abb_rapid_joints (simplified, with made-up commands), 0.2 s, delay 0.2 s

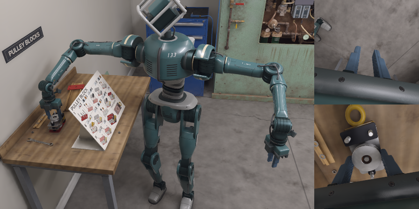R joints 100 80 -125 78 -82 65 -22, 390 -575 76, 0 0 -100, -29 96 0, 57. L joints 93 96 -110 84 -88 72 -66, 309 622 101, 0 0 -100, 80 60 0, 26. Torso joints 493. Base. Camera 1339 565 1042, -75 -37 -56, -42 91 -4
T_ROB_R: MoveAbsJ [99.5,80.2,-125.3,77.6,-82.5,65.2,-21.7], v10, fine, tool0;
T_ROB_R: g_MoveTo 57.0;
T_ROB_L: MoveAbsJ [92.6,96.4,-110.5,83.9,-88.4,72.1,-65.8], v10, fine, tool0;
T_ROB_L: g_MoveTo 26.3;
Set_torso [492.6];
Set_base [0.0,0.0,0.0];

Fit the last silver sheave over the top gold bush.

T_ROB_R: MoveAbsJ [98.6,79.8,-125.4,77.1,-82.0,64.1,-21.9], v20, fine, tool0;
T_ROB_R: g_MoveTo 48.8;
T_ROB_L: MoveAbsJ [92.6,96.4,-110.5,83.9,-88.4,72.1,-65.7], v10, fine, tool0;
